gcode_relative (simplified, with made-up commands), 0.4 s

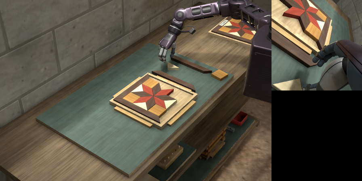R 545 -232 908, 0 0 -100, 28 96 0, 43, tips 13 11 104, 20 67 105, 6 67 105, -8 34 55, -18 33 50. Base. Camera -114 1261 1924, 39 -70 -60, -88 -48 -1

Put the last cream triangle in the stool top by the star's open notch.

G91 G1 X-8.7 Y-17.7 Z-30.3 A-0.1 B0.0 C-1.4 S43.6
M100 (base) 0.1 -0.4 0.0
